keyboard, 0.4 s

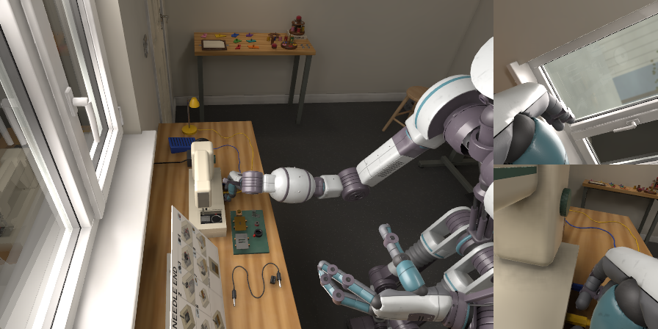R -36 1116 1107, -39 92 4, 1 -4 100, 12, tips 23 35 133, 26 80 135, 9 55 83. L 237 544 399, -48 -6 88, 85 -28 44, 119, tips 21 14 152, 30 -130 154, 6 -130 154. Base. Camera 1136, 3 65 76, 100 -5 0

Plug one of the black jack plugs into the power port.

R> x1 thumb 0 2 -1 index 0 -3 0 middle 0 -1 7
